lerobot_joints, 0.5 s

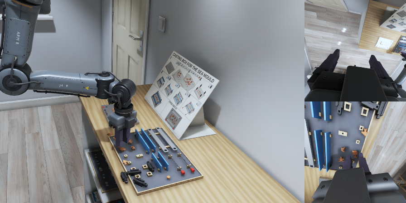R joints -20 -4 7 108 33 -88 25, 288 -318 57, 0 0 -100, -92 -40 0, 23. L joints 153 49 -142 106 -83 35 131, 440 374 555, 0 0 -100, 0 -100 0, 94. Torso joints 726. Base. Camera -6 -1152 665, 39 81 -44, 91 -40 8
{"right_j1.pos": -20.2, "right_j2.pos": -4.0, "right_j3.pos": 7.3, "right_j4.pos": 108.4, "right_j5.pos": 33.5, "right_j6.pos": -87.8, "right_j7.pos": 24.8, "right_grip.pos": 25, "left_j1.pos": 153.2, "left_j2.pos": 49.2, "left_j3.pos": -142.0, "left_j4.pos": 106.2, "left_j5.pos": -82.6, "left_j6.pos": 35.2, "left_j7.pos": 131.2, "left_grip.pos": 100, "t1.pos": 726.4, "forward.pos": 0.0, "left.pos": 0.0, "turn_left.pos": 0.0}

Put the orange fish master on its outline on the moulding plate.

{"right_j1.pos": -19.8, "right_j2.pos": -4.9, "right_j3.pos": 8.1, "right_j4.pos": 107.1, "right_j5.pos": 32.8, "right_j6.pos": -86.5, "right_j7.pos": 24.0, "right_grip.pos": 29, "left_j1.pos": 153.2, "left_j2.pos": 49.2, "left_j3.pos": -142.0, "left_j4.pos": 106.1, "left_j5.pos": -82.6, "left_j6.pos": 35.3, "left_j7.pos": 131.2, "left_grip.pos": 100, "t1.pos": 726.4, "forward.pos": 0.0, "left.pos": 0.0, "turn_left.pos": 0.0}
